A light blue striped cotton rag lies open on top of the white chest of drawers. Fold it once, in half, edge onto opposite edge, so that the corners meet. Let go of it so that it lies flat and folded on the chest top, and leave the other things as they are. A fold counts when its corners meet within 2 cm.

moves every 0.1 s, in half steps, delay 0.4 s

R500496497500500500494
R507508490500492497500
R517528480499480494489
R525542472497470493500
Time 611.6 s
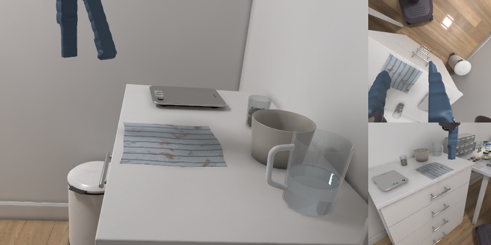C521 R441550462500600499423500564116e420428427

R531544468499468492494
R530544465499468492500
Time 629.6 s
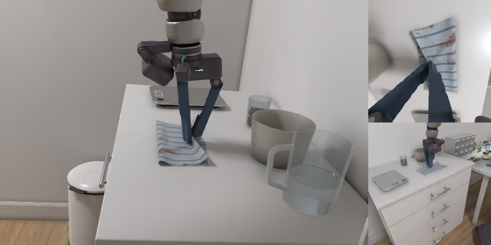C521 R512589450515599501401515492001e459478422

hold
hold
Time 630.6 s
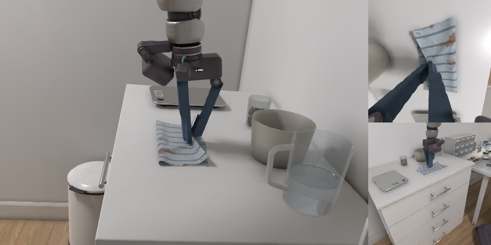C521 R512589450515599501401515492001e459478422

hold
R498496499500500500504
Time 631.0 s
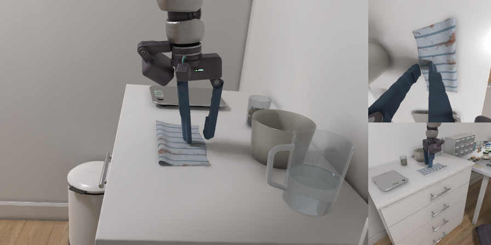C521 R512589450515599501401515492028e459478422

R506470499
R498450499500500500510
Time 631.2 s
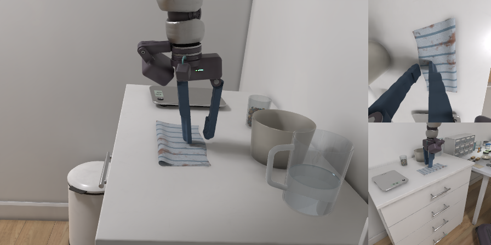C521 R512589450515599501401515492032e459478422

R485434497
R471420496500500500511
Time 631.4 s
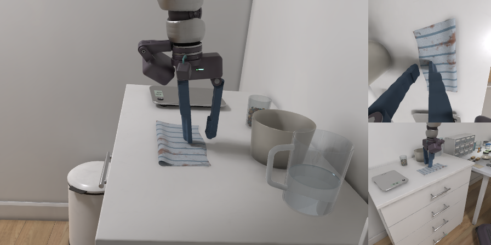C521 R513588450515599501401515492039e459478422

R456422496
R446424496499500502511
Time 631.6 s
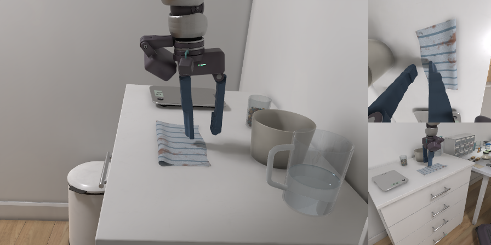C521 R513584450515599501401515492049e459474421

R439432493
R434438492
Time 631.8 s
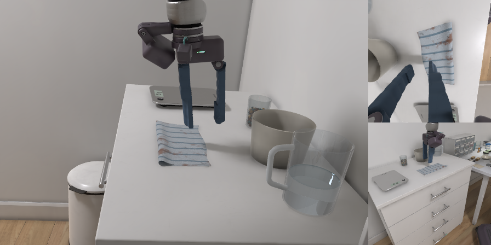C521 R510576449515599502402515492059e457464420

R449456493
R476480495
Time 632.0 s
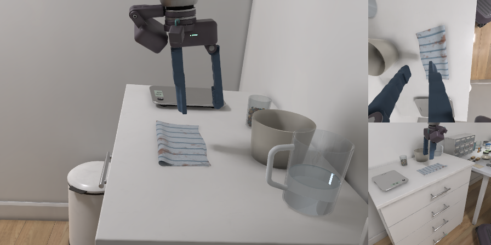C521 R504568449515599502402516491070e454454418

hold
hold
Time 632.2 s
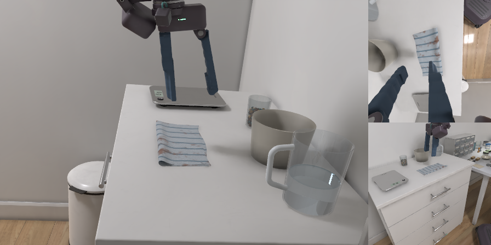C521 R498562449516599502402516491070e450446416

hold
hold
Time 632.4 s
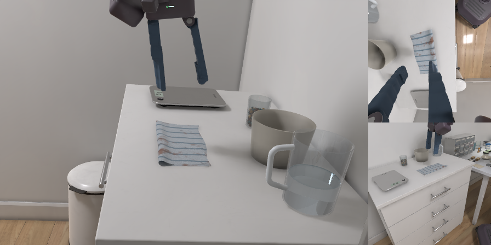C521 R495559448515599502402516491070e449443416

hold
hold
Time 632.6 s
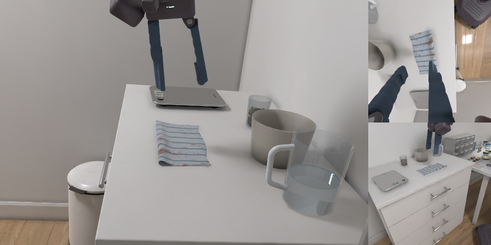C521 R495559448515599502401515491070e449443416

hold
hold
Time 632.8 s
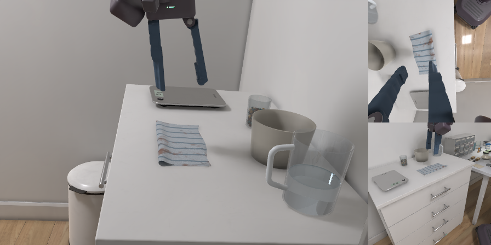C521 R495559448514599501401514491070e449443416

hold
hold
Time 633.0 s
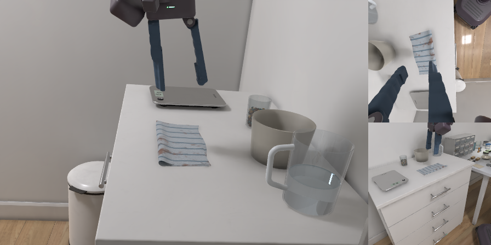C521 R495559448514599501401514491070e449443416

hold
hold
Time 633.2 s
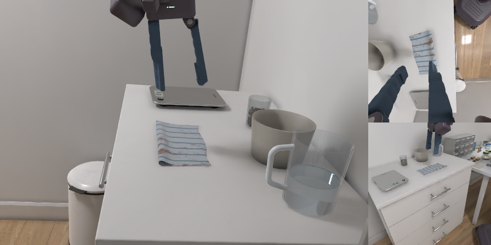C521 R495559448514599501401514491070e449443416

hold
hold
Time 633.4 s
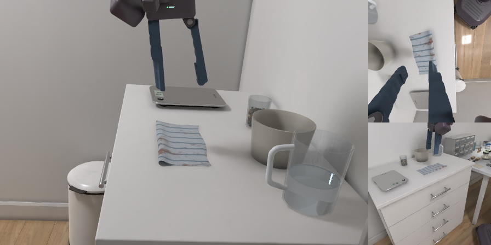C521 R495559448514599501401514491070e449443416

done
